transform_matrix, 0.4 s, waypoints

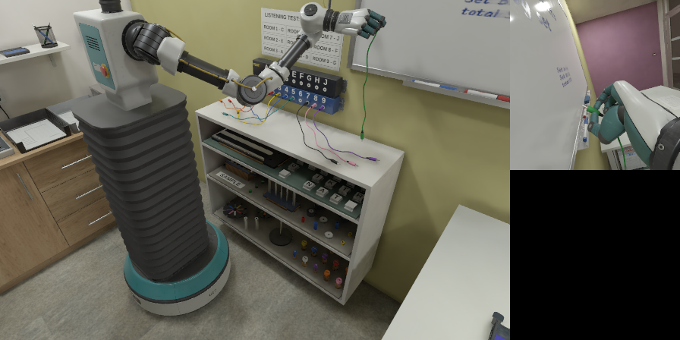R 518 -684 1321, 67 -61 -42, -45 -79 42, 0, tips 17 36 106, 19 57 108, 6 46 62, -10 43 56, -22 42 51. Base. Camera -526 -1111 1549, 59 56 -58, 67 -74 -3
matrix: 0.589 -0.450 0.671 0.518 0.093 -0.787 -0.609 -0.684 0.803 0.421 -0.422 1.321; gripper: 0.000; thumb: 0.017 0.036 0.106; index: 0.019 0.057 0.108; middle: 0.006 0.046 0.062; ring: -0.010 0.043 0.056; little: -0.022 0.042 0.051
base: 0.000 0.000 0.000

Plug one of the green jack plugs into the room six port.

matrix: 0.589 -0.450 0.671 0.517 0.093 -0.787 -0.609 -0.684 0.803 0.422 -0.422 1.321; thumb: 0.018 0.043 0.103; index: 0.021 0.048 0.102; little: -0.021 0.041 0.052
